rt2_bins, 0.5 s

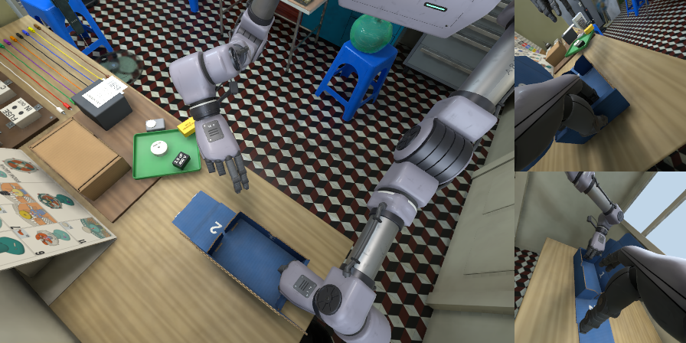R 420 -201 973, 16 20 -97, 62 74 26, 96, tips 15 -12 123, 26 106 124, 5 106 125, -11 40 66, -27 38 59. L 568 44 839, 2 1 -100, 33 95 2, 3, tips 15 -40 123, 22 -59 124, 5 -57 124, -12 -43 55, -28 -40 51. Base. Camera 654 -64 1506, -43 -13 -89, -41 91 6

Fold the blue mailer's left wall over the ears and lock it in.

0 128 128 128 128 128 128 0 128 128 128 128 128 128 128 128 128 128 128 128 128 128 128 128 128 128 128 128 128 255 128 128 128 128 128 128 128 128 128 128 128 128 128 128 128 88 231 88
